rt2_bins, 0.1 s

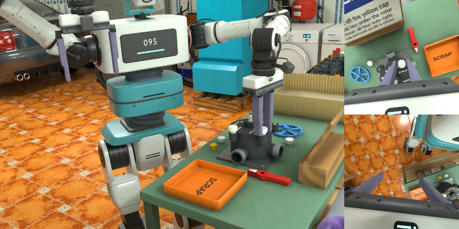R 290 -235 307, 0 0 -100, 0 100 0, 128. L 522 189 114, 0 0 -100, 31 -95 0, 35. Camera 1325 -416 528, -87 35 -34, 40 91 -7

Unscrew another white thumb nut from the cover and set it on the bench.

0 128 128 128 128 128 128 0 128 128 128 128 128 118 254
